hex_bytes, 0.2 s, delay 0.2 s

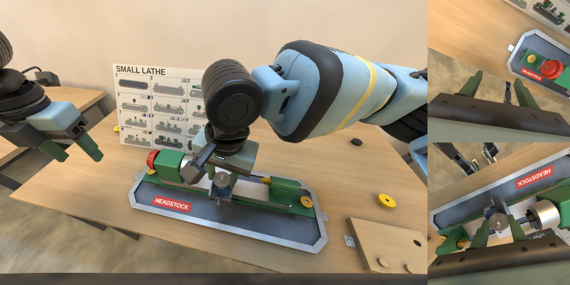R 19 301 173, 0 100 0, -93 0 38, 41. L -297 250 199, 0 100 1, 100 0 1, 69. Base. Head 0 46. Camera 442, 0 72 69, 100 0 0

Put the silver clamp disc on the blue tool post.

8018008007F57F3801810800800800800800800601800800800800800
